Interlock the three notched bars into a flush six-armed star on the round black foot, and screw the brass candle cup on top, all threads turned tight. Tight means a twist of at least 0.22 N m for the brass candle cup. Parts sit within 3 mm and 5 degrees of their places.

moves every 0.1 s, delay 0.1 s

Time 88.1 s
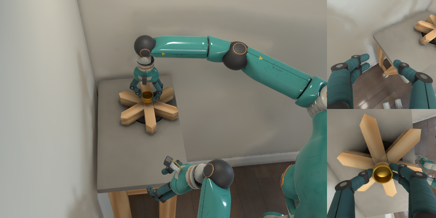C550 R480742471500600501598500478034t500475644i512525646m488527646e555690466 L493727372441574531548501588054t500536645i512465647m488465647e522704282

R500499495499556500500e500493499
R500499495500555500500e501493499
R499499495500555500500
R499499495499556500500
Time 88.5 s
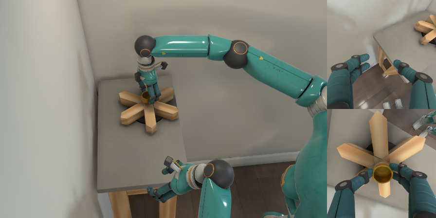C550 R481742471500600501558501419034t500475644i512525646m488527646e555688466 L493727372440574531548501588054t500536645i512465647m488465647e522704282

R498499495499556500500
R498499496499556500500
R497499496500556500500
R497499496500556500500
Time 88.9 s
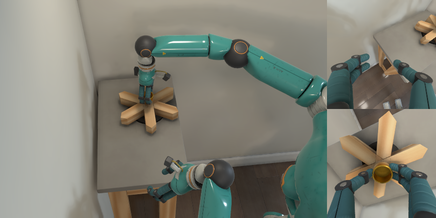C550 R482742470501600501468501405034t500475644i512525646m488527646e555687466 L493727372440574531548501588054t500536645i512465647m488465647e522704282

R497499497500555501500i500480494
R497499498500548501500
R498499498499539500500
R498499499499523500500
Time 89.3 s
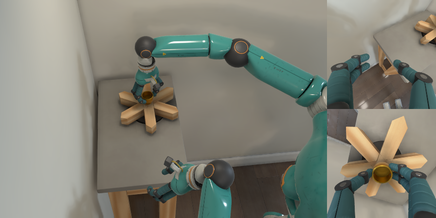C550 R481742469500600501412501453034t500474644i512524646m488527646e556686466 L493727372440574531547501588054t500536645i512465647m488465647e522704281

hold
hold
hold
R500500500500500500500
hold
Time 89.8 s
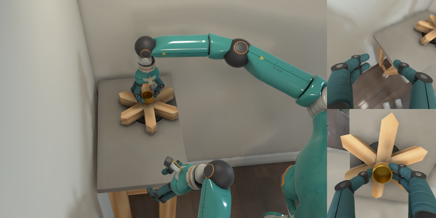C550 R481742469501600500406501465034t500474644i512524646m488527646e555686466 L493727372440574531547501588054t500536645i512465647m488465647e522704282

hold
hold
R499500500500499500500t500517495i500488497m500487497
R498499500500497500500t500503500i500498500m500498500
R498499500500494501500t500499500i500501500m500501500
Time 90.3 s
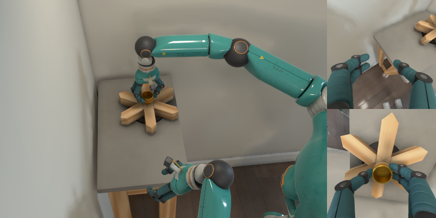C550 R481742469501600500406501465034t500474644i512524646m488527646e556686466 L493727372441574531548501588054t500536645i512465647m488465647e522704282

R499500500500488501500t500498500i500502500m500503500
R499500500500473500500t500499499i500503500
R499500501501459500500
R499500500500450501500m500500499
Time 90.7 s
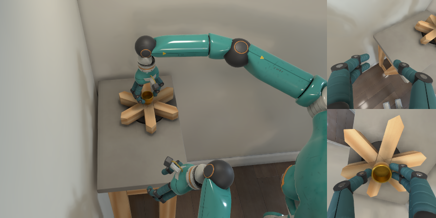C550 R481741469500600500416500445040t500470645i512526646m488529646e555687466 L493727372440574531548501588054t500536645i512465647m488465647e522704282

R499500500500446501500m500499500
R499500500500444500500
R499500499500444500500t500502499
R499501499500444501500
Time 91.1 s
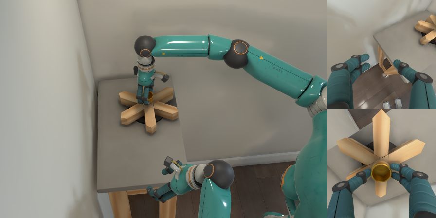C550 R481741470500600500479500402042t500469644i512528646m488529646e555688466 L493727372441574531548501588054t500536645i512465647m488465647e522704282

R500500499500444501500t500503500
R500500499501444501500t500503500
R499500499501444500500
R499500499500444500500
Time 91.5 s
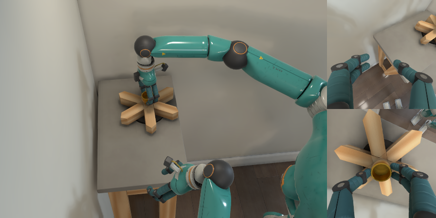C550 R480741470500600501559501419041t500470644i512528646m488529646e555689466 L493727372441574531548501588054t500536645i512465647m488465647e522704282

R500500499500444500500
R500500500500444501500
R500500500500444501500
R500500500500444501500i500498499
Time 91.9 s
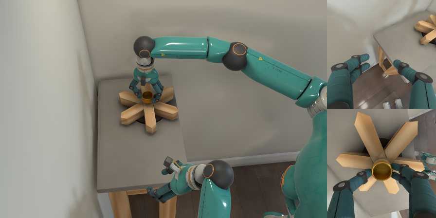C550 R480741469500600500599500490040t500471644i512529647m488529646e555690466 L493727372441574531548501588054t500536645i512465647m488465647e522704282

R500500499500444500500t500499500
R500500500501444500500i500497499
R500500499500444501500i500496499
R500500499500444501500
